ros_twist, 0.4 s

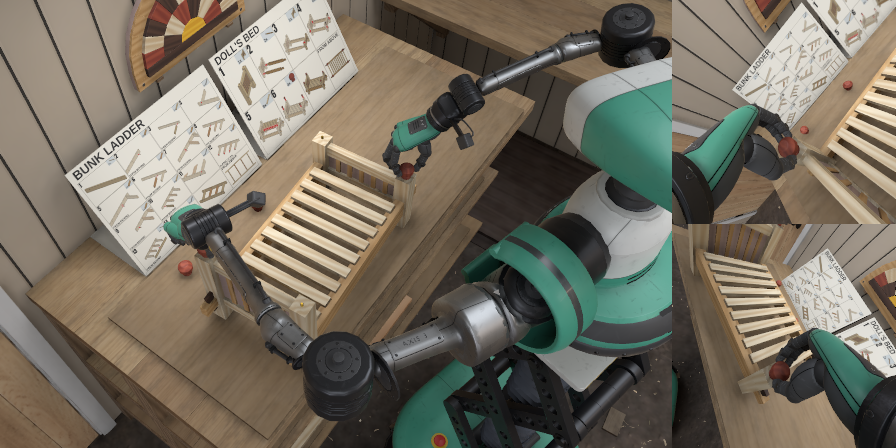R 444 10 212, -1 1 -100, 57 82 1, 24, tips 13 25 124, 24 64 126, 5 65 124, -10 42 56, -22 42 51. L 520 477 275, 0 0 -100, -100 8 0, 24, tips 15 -25 124, 24 -63 125, 6 -64 125, -10 -42 56, -22 -41 52. Base. Camera -173 722 1320, 44 -37 -82, -64 -77 0

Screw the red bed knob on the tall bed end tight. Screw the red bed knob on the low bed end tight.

right_twist: {linear: {x: 0.005, y: -0.001, z: 0.000}, angular: {x: -0.01, y: 0.02, z: -1.61}}
right_gripper: {position: 0.009}
right_thumb: {thumb_x: 0.000, thumb_y: 0.000, thumb_z: 0.000}
right_index: {index_x: 0.000, index_y: 0.000, index_z: 0.000}
right_middle: {middle_x: 0.000, middle_y: 0.000, middle_z: 0.000}
right_ring: {ring_x: 0.000, ring_y: 0.000, ring_z: 0.000}
right_little: {little_x: 0.000, little_y: 0.000, little_z: 0.000}
left_twist: {linear: {x: 0.001, y: -0.002, z: 0.000}, angular: {x: 0.00, y: -0.01, z: -1.60}}
left_gripper: {position: 0.009}
left_thumb: {thumb_x: 0.000, thumb_y: 0.000, thumb_z: 0.000}
left_index: {index_x: 0.000, index_y: 0.000, index_z: 0.000}
left_middle: {middle_x: 0.000, middle_y: 0.000, middle_z: 0.000}
left_ring: {ring_x: 0.000, ring_y: 0.000, ring_z: 0.000}
left_little: {little_x: 0.000, little_y: 0.000, little_z: 0.000}
cmd_vel: {linear: {x: 0.000, y: 0.000}, angular: {z: 0.000}}
